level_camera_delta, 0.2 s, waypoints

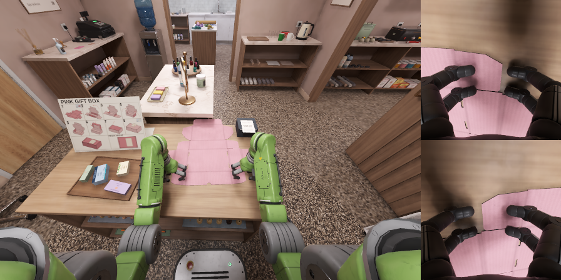R 166 647 357, -14 99 0, -99 -14 -3, 45, tips 18 -31 130, 18 30 130, -18 30 130, -18 -30 130. L -179 652 350, 13 99 1, -99 14 -3, 44, tips 18 30 130, 18 -30 131, -18 -30 131, -18 30 130. Base. Camera 653, 0 73 69, 100 0 0

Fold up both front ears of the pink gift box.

R499502499500500500501t500500500i500500500m500500500r500500500 L500502499500500500501t500500500i500500500m500500500r500500501
